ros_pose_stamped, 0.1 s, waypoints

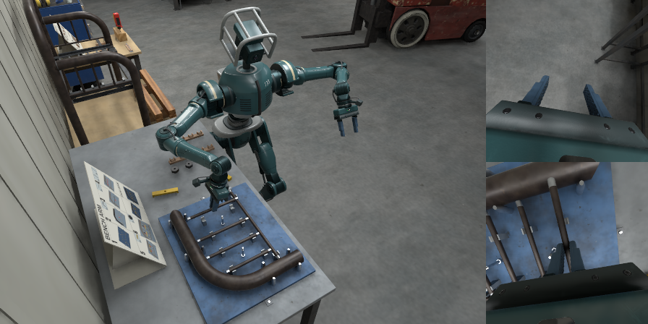R 501 -426 90, 0 -22 -97, -100 0 0, 12. L 454 329 151, 55 -6 -83, -10 -100 1, 68. Base. Camera 1316 -733 1100, -65 36 -67, 49 87 -1
right_pose: {position: {x: 0.5014, y: -0.4265, z: 0.0896}, orientation: {x: 0.701, y: -0.704, z: 0.080, w: 0.079}}
right_gripper: {position: 0.0121}
left_pose: {position: {x: 0.4537, y: 0.3286, z: 0.1509}, orientation: {x: 0.956, y: -0.044, z: 0.290, w: 0.020}}
left_gripper: {position: 0.0675}
base: {forward: 0.0000, left: 0.0000, turn_left: 0.000}

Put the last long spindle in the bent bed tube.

right_pose: {position: {x: 0.5014, y: -0.4265, z: 0.0746}, orientation: {x: 0.700, y: -0.705, z: 0.081, w: 0.079}}
right_gripper: {position: 0.0000}
left_pose: {position: {x: 0.4533, y: 0.3287, z: 0.1514}, orientation: {x: 0.956, y: -0.041, z: 0.290, w: 0.019}}
base: {forward: -0.0001, left: -0.0002, turn_left: 0.000}
